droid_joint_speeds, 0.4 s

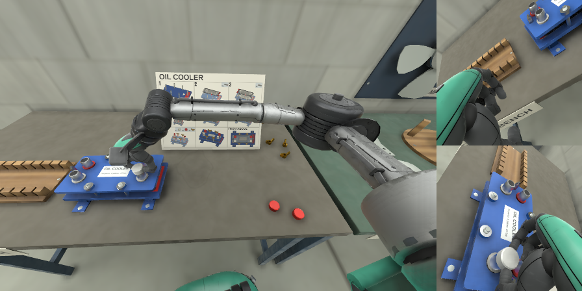R joints 92 22 -86 104 72 -59 23, 439 116 958, 0 0 -100, 46 89 0, 16, tips 16 22 106, 18 62 107, 7 45 63, -10 43 56, -22 42 51. L joints 57 139 -69 130 129 -32 -31, 299 467 978, 1 -1 -100, -99 17 -1, 28, tips 16 -17 107, 16 -76 107, 7 -44 74, -10 -40 66, -22 -39 60. Torso joints 240. Base. Head -15 36. Camera 141 -23 1296, 70 -21 -68, -26 -97 3

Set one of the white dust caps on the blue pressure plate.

[-0.01, -0.01, -0.01, -0.03, -0.01, 0.01, -0.01, 0.86, 0.000, 0.000, 0.000, 0.000, 0.000, 0.000, 0.000, 0.000, 0.000, 0.000, 0.000, 0.000, 0.000, 0.000, 0.000, 0.00, 0.00, 0.00, 0.00, 0.00, 0.00, 0.00, 0.71, 0.000, 0.000, 0.000, 0.000, 0.000, 0.000, 0.000, 0.000, 0.000, 0.000, 0.000, 0.000, 0.000, 0.000, 0.000, 0.000, 0.000, 0.000, 0.000, 0.00, 0.00]
